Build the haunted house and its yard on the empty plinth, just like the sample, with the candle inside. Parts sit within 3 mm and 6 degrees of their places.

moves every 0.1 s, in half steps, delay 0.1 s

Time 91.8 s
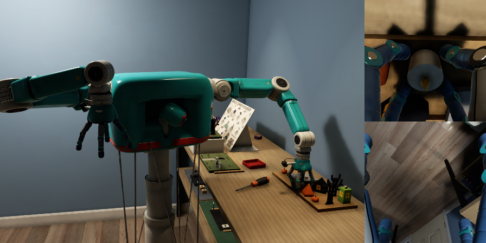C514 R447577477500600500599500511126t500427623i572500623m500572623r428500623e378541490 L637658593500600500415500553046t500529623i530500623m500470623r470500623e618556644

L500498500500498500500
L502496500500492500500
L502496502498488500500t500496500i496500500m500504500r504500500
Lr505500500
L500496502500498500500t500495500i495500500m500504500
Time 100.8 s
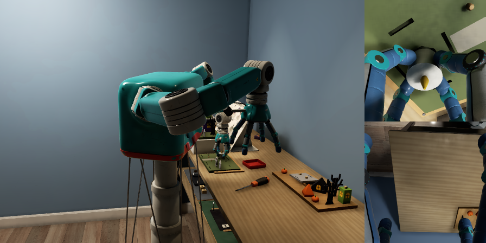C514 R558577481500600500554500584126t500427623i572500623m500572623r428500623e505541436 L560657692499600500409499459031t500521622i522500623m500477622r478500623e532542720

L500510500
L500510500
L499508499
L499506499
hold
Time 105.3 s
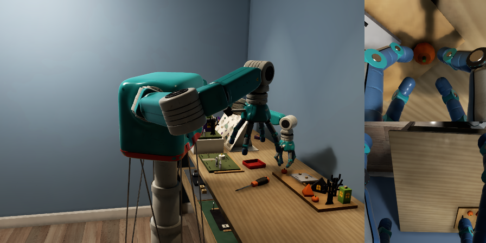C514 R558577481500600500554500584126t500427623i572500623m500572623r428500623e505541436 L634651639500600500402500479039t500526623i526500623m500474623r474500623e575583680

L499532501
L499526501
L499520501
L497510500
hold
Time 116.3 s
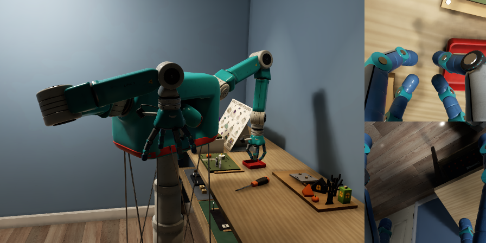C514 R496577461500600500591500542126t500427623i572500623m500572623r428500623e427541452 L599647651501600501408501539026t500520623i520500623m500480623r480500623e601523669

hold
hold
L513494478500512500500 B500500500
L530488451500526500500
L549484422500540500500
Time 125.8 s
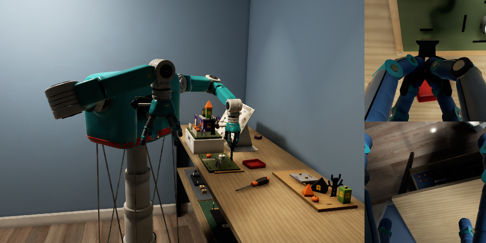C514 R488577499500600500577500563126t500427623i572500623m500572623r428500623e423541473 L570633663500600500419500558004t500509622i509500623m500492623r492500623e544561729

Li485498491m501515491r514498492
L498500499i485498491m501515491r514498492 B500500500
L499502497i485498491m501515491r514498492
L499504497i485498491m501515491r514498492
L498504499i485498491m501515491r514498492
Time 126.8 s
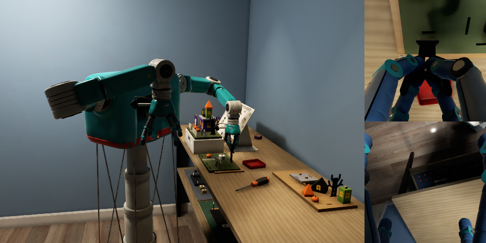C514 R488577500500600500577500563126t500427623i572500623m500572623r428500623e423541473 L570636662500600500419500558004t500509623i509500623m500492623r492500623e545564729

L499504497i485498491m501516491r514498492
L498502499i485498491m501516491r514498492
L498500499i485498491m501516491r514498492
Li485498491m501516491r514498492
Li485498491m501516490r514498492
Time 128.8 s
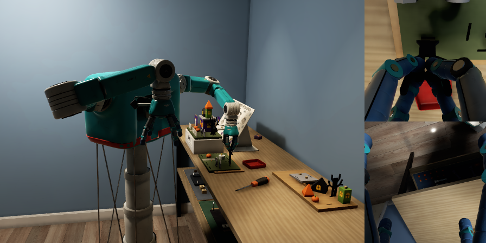C514 R488577500500600500577500563126t500427623i572500623m500572623r428500623e423541473 L568638663501600496419503558004t500509623i509500623m500492623r492500622e543563730

L499508502i485498491m501516490r513498492
L498508499i485498491m501516490r513498492
L498508499i485498491m501516490r513498492
L500508500i485498491m501516490r513498492
L499508502i485498491m501516490r513498492
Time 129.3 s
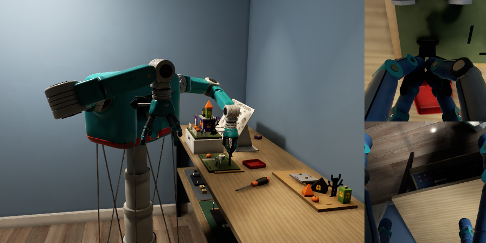C514 R488577500500600500577500563126t500427623i572500623m500572623r428500623e423541473 L568641663500600496419503558004t500509623i509500623m500492623r492500622e543565730

L499504502i485498491m501516490r513498492
Li485498491m501516490r513498492
Li485498491m501516490r513498493
Li485498491m501516490r513498493
Li485498491m501516490r513498493
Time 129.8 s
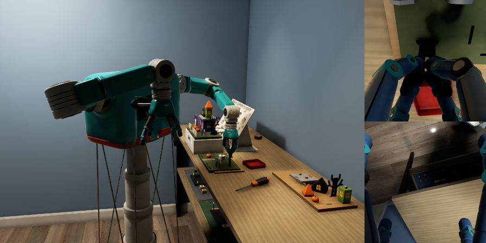C514 R488577500500600500577500563126t500427623i572500623m500572623r428500623e423541473 L568642663501600496419503558004t500509623i509500623m500492623r492500623e542566730

Lt500496498i492499496m501508496r507499497
Lt500501500i499500500m500501500r501500500
Lt500502500i501500500m500499500r499500500
Lt500503500i503500500m500498500r497500500
Lt500503499i503500499m500496499r496500499
Lt500505500i506500499m500493499r494500499
Lt500505500i506500499m500492499r494500500
Lt500503501i505500500m500495500
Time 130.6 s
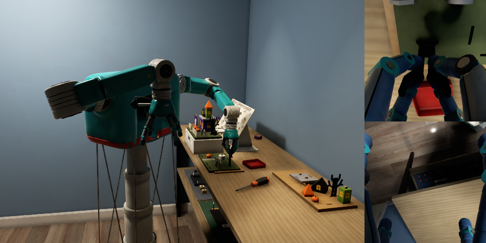C514 R488577500500600500577500563126t500427623i572500623m500572623r428500623e423541473 L568642664501600496419503558013t500514622i513500623m500488623r488500622e542566730

Li502500501r498500501
hold
L500486500t500509500i509500500m500491500r491500500
L500466500i509500500r490500500
L500446500
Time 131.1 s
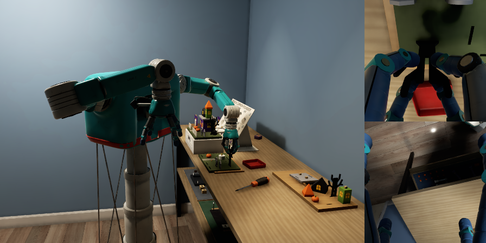C514 R488577500500600500577500563126t500427623i572500623m500572623r428500623e423541473 L568641663500600496419503558023t500518623i518500623m500482623r482500623e543566730

L502428501
L512436504502498501500r498500500
L530462508
L556494512500498500500
L582518518500496500500
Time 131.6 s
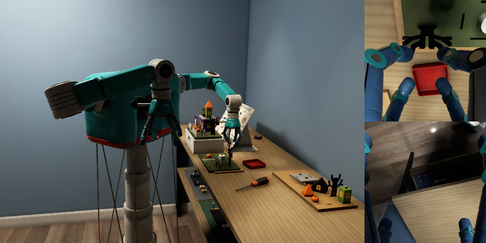C514 R488577500500600500577500563126t500427623i572500623m500572623r428500623e423541473 L571628664500600497418502558039t500526623i526500623m500474623r474500623e544555730

L599532525502496501500
L607538526504496500500
L608538525504496500500
L604536525503496499500
L590530522
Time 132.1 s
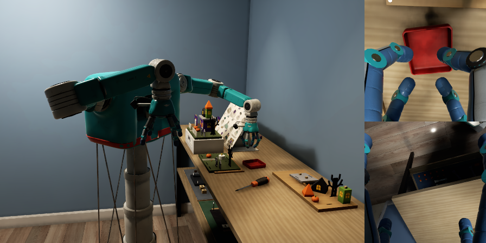C514 R488577500500600500577500563126t500427623i572500623m500572623r428500623e423541473 L597636670499600499416500555039t500526623i526500623m500474623r474500623e550567723

L564520516501498498500
L538510510501498498500
hold
hold
L497498501
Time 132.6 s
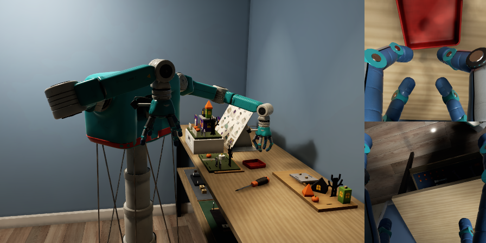C514 R488577500500600500577500563126t500427623i572500623m500572623r428500623e423541473 L613641673500600499415500553039t500526623i526500623m500474623r474500623e555574715

hold
hold
B500500499
B503500493
B507500480
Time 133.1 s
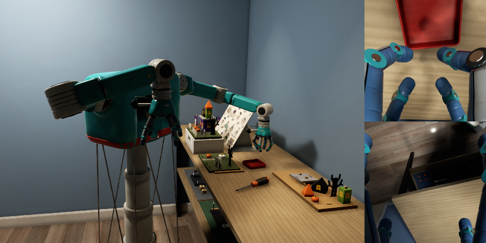C514 R488577500500600500577500563126t500427623i572500623m500572623r428500623e423541473 L613641673500600500415500553039t500526623i526500623m500474623r474500623e554574715

L501498498 B512499464
L502498496 B517498451
R499500497 L502498495 B521497441
R499500497 L501500496502500501500 B524496435
L501498498 B527495432
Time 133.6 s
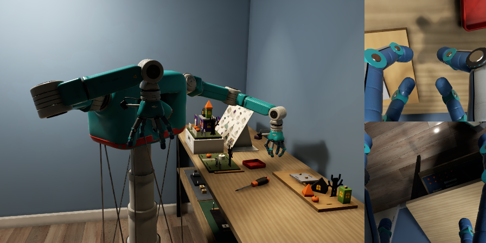C514 R478577492500600500585500552126t500427623i572500623m500572623r428500623e410541474 L626641646500600499423501564039t500526623i526500623m500474623r474500623e574574696

B528492436
B528491442
B526489450
B524487458
L498498502 B520485467
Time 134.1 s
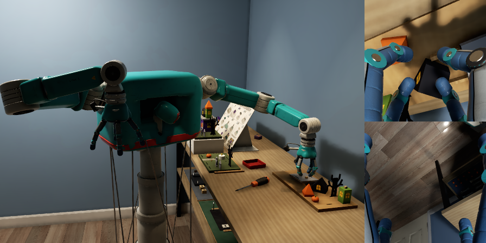C514 R454577481500600500597500525126t500427623i572500623m500572623r428500623e384541484 L641641584500600500446500584039t500526623i526500623m500474623r474500623e606574647

L498498502 B515484478
B510482491
R500496502 L501496506 B504481504
hold
hold
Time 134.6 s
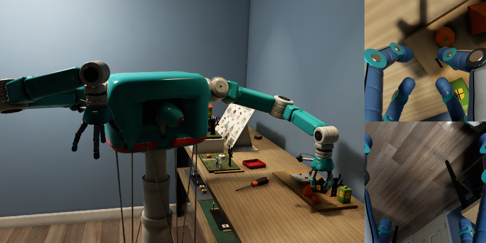C514 R445577475500600500599500512126t500427623i572500623m500572623r428500623e376541488 L643642555500600501457499590039t500526623i526500623m500474623r474500623e617574622

hold
hold
hold
hold
hold
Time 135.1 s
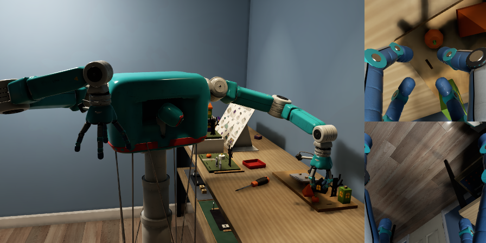C514 R447577475500600500599500514126t500427623i572500623m500572623r428500623e378541486 L644641558500600500455500589039t500526623i526500623m500474623r474500623e616574624

hold
hold
L491510507500498500500 B500500500
L485522511
L489518509
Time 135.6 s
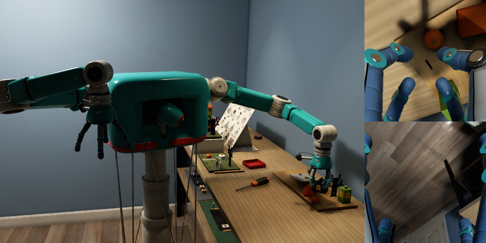C514 R447577475500600500599500514126t500427623i572500623m500572623r428500623e378541485 L643642559500600500454500589039t500526623i526500623m500474623r474500623e616574625

R496496504 L494502502
R493496507 L496496500
R496498502 L500498496
hold
L500500502500502500500
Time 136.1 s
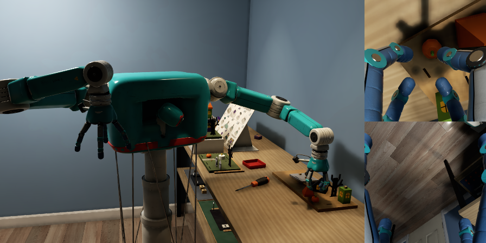C514 R446577475500600500599500514126t500427623i572500623m500572623r428500623e378541486 L642645560500600500454500589039t500526623i526500623m500474623r474500623e615575626

R498496504 L501512512500506500500
R500496502 L506526518500510500500
R504498500 L507540515500510500500
L507544509500508500500
L503538506
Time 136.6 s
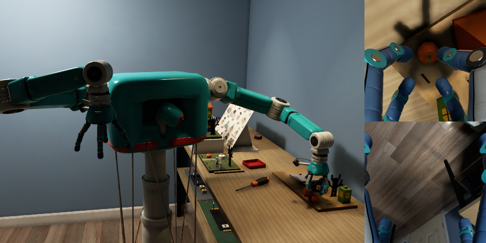C514 R446577475500600500599500514126t500427623i572500623m500572623r428500623e378541486 L643650561500600500460500592039t500526623i526500623m500474623r474500623e615578626

L500530504
L500524502
L500520500
L500510500
L498502500500502500500
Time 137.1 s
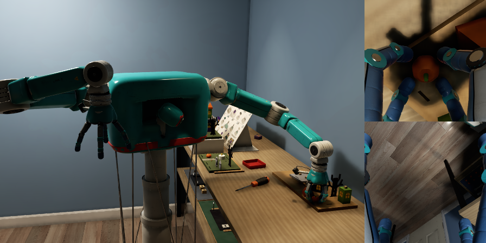C514 R447577475500600500599500514126t500427623i572500623m500572623r428500623e378541486 L643659562500600500461500592039t500526623i526500623m500474623r474500623e613582624

hold
hold
Lt500496500i496500500m500503500r504500500
Lt500495500i495500500m500504500r505500500
Lt500495500i495500500m500504500
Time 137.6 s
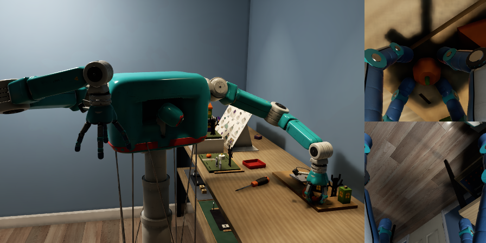C514 R447577475500600500599500514126t500427623i572500623m500572623r428500623e378541486 L643660562500600500462500593038t500525623i526500623m500474623r474500623e613583624

Lt500495500i495500500m500504500r505500500
Lt500495500i495500500m500504500r505500500
Lt500495500i495500500m500504500r505500500
L500498502t500499500i495500500m500502500r503500500
Lt500497498i495500498m500505498r505500498
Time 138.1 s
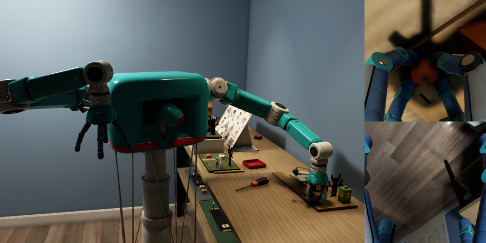C514 R446577475500600500599500514126t500427623i572500623m500572623r428500623e378541486 L643660562500600500462500593026t500518624i520500624m500479623r480500624e613583624

L500494502
L496476500
L487452493
L464436479500504500500
L439428463500508500500
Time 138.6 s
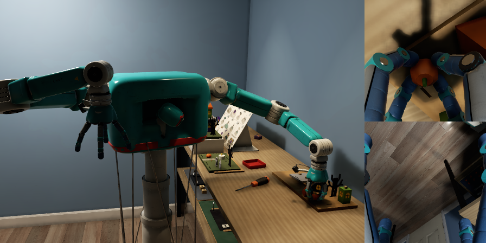C514 R447577475500600500599500514126t500427623i572500623m500572623r428500623e378541486 L642655561500600500462500593025t500518623i519500623m500480623r481500623e614580625

L420424453500510500500
L411424448500510500500
L409424448498510500500
L413430451498508500500
L432446462500506500500
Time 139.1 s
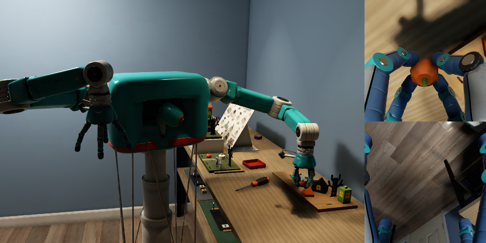C514 R447577475500600500599500514126t500427623i572500623m500572623r428500623e378541486 L621635549501600500470500596025t500518623i519500623m500480623r481500623e616575622

L456462474500506502500
L477478488
L492492497
hold
hold
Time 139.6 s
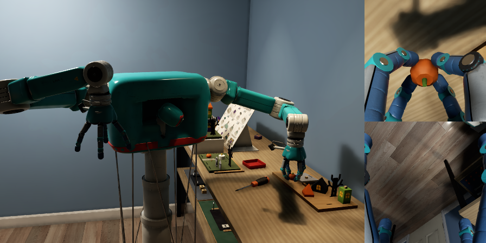C514 R447577475500600500599500514126t500427623i572500623m500572623r428500623e378541486 L610627543500600500474500597025t500518623i519500623m500480623r481500623e616575616

B499500499
B494500493
B485500479
B475501461
R493494509 L494494505 B465501445
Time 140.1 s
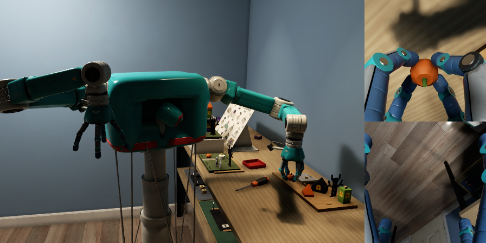C514 R442577479500600501599500511126t500427623i572500623m500572623r428500623e375541491 L608627543500600500477500597025t500518623i519500623m500480623r481500623e615575617

B457501433
B451500421
R498498502 L500498500 B448500412
B448499408
L499498498 B449499407
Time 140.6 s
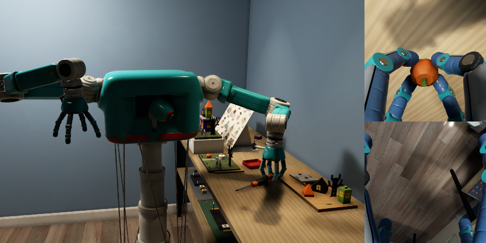C514 R413577513500600500600500491126t500427623i572500623m500572623r428500623e351541534 L588627542500600500497500600025t500518623i519500623m500480623r481500623e611575612

B454497411
B461496419
B469495428
L502498499 B479494443
R503498496 B489494459
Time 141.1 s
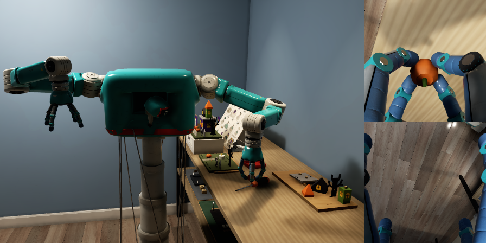C514 R391577546500600500596500472126t500427623i572500623m500572623r428500623e334541582 L569627541500600500516500599025t500518623i519500623m500480623r481500623e604575605

B494493476
R501500495 L501500497 B489493493
L506498506 B480493500
B471494497
R499494510 B463496493
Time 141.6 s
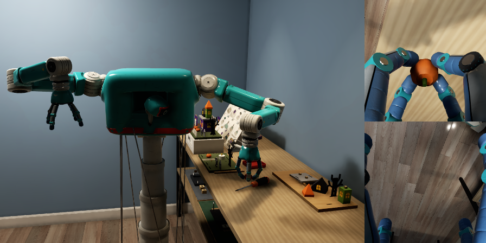C514 R391577554500600501596500471126t500427623i572500623m500572623r428500623e333541592 L568627547500600500517500599025t500518623i519500623m500480623r481500623e603575609

L497496502 B457497497
R500498500 B450497502
B444498506
B439499508
B435500513
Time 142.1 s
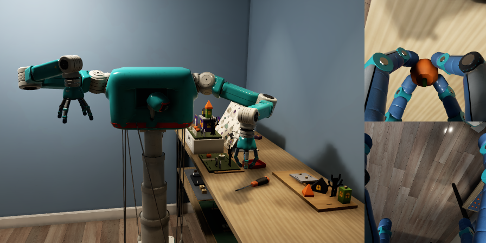C514 R393577578500600500597500475126t500427623i572500623m500572623r428500623e334541612 L571627579500600500513500599025t500518623i519500623m500480623r481500623e604575641

B433501516
B430501520
L500496504 B431501524
B432502526
R501498502 B435502527
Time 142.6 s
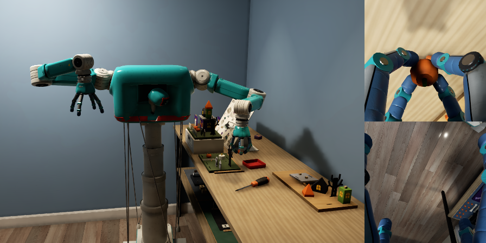C514 R396577612500600500598500482126t500427623i572500623m500572623r428500623e334541641 L573627624500600500506500600025t500518623i519500623m500480623r481500623e602575686

L500498500 B439502529
B443502528
R499498498 B448502527
B455503527
B463503526
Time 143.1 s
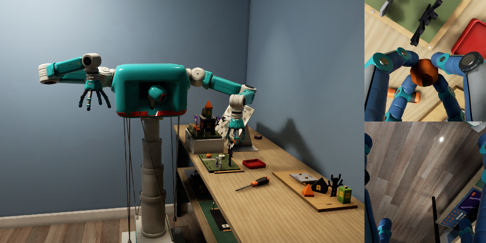C514 R397577639500600500599500487126t500427623i572500623m500572623r428500623e333541666 L573627661500600500501500600025t500518623i519500623m500480623r481500623e598575727

B471503527
B479503527
B489503524
hold
R501500496 L501500496
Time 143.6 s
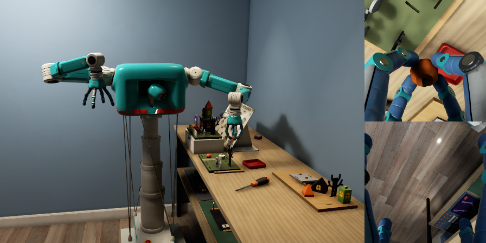C514 R399576648500600500600500492126t500427623i572500623m500572623r428500623e334541674 L574626678500600499496501600025t500518623i519500623m500480623r481500623e596575746

hold
hold
hold
hold
hold
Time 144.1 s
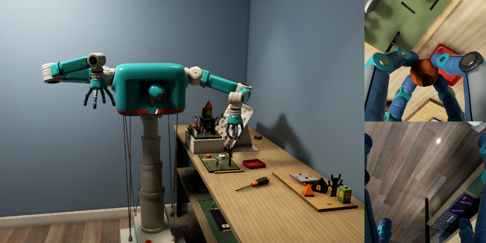C514 R400577647500600500600500493126t500427623i572500623m500572623r428500623e335541673 L574627679500600499495500600025t500518623i519500623m500480623r481500623e596575749

R500498500 L499498498
hold
hold
L478502505500502500500 B500500500
L456508505500506500500
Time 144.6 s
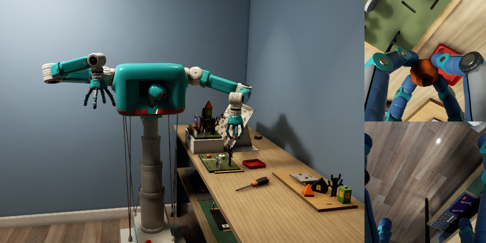C514 R400577647500600500600500493126t500427623i572500623m500572623r428500623e335541672 L574627679500600500495500600025t500518623i519500623m500480623r481500623e596575749

L437520507500508500500
L425536509500510500500
L419556510500510500500
L422572512500510500500
L432576511500508500500
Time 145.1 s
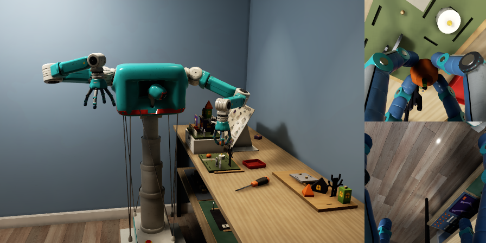C514 R400577647500600500600500493126t500427623i572500623m500572623r428500623e335541672 L555638681500600500504500600025t500518623i519500623m500480623r481500623e592583745

L444570509500508500500
L464554505
L482536503
L494520502
L499508503
